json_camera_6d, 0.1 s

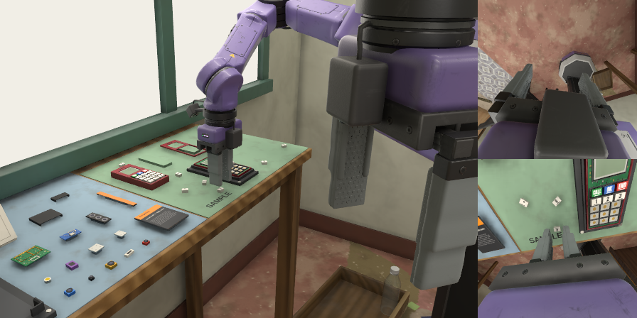R -40 39 963, -1 93 37, 58 -30 76, 23. L 102 45 309, -1 93 37, -29 -36 89, 94. Base. Camera 432, 1 -93 -37
{"right": {"position": [-0.040, 0.039, 0.963], "rotation": [-0.817, -0.220, 0.533, 0.577, -0.299, 0.760], "gripper": 0.023}, "left": {"position": [0.102, 0.045, 0.309], "rotation": [-0.956, 0.104, -0.273, -0.292, -0.359, 0.886], "gripper": 0.094}, "base": [0.000, 0.000, 0.000]}

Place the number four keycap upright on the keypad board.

{"right": {"position": [-0.040, 0.043, 0.965], "rotation": [-0.807, -0.225, 0.546, 0.591, -0.295, 0.751], "gripper": 0.023}, "left": {"position": [0.102, 0.045, 0.309], "rotation": [-0.956, 0.103, -0.273, -0.292, -0.359, 0.886], "gripper": 0.094}, "base": [0.000, 0.000, 0.000]}
